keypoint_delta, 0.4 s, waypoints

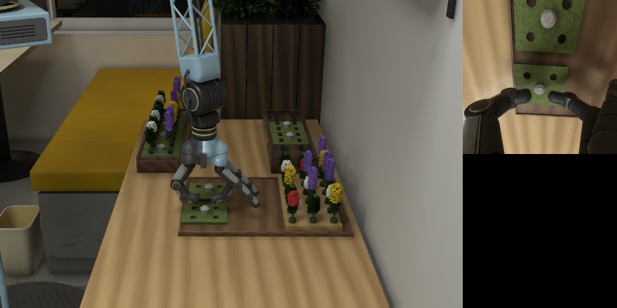R -64 734 1410, 0 100 0, 100 0 1, 28, tips 0 -27 158, 30 125 157, 0 25 160, -30 124 157. Base. Camera 780, 0 39 92, 100 0 0

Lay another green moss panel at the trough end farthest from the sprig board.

R502513499506499500493499500t500505499i500500500m500495500r500499501 B500500500
